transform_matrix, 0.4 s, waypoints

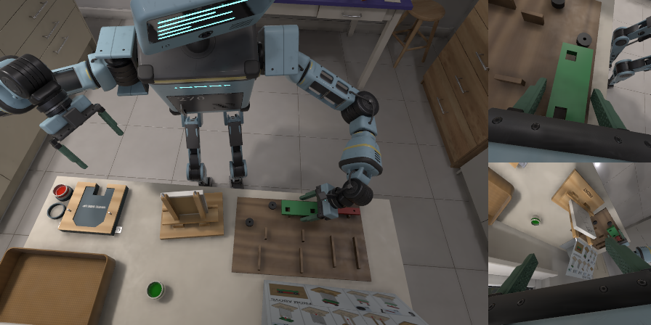R 397 -255 387, 34 44 -83, -80 60 -1, 110. L 472 325 37, -9 -63 -77, -99 14 0, 73. Base. Camera 814 67 973, -51 5 -86, 8 100 1
right matrix: -0.493 -0.801 0.339 0.397 -0.669 0.598 0.441 -0.255 -0.556 -0.010 -0.831 0.387; gripper: 0.110
left matrix: -0.112 -0.990 -0.090 0.472 -0.760 0.143 -0.633 0.325 0.640 -0.003 -0.769 0.037; gripper: 0.073
base: 0.000 0.000 0.000

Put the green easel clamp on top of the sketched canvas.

right matrix: -0.493 -0.802 0.339 0.397 -0.669 0.598 0.442 -0.255 -0.557 -0.009 -0.831 0.387
left matrix: -0.112 -0.990 -0.089 0.472 -0.762 0.143 -0.632 0.325 0.638 -0.003 -0.770 0.037; gripper: 0.042
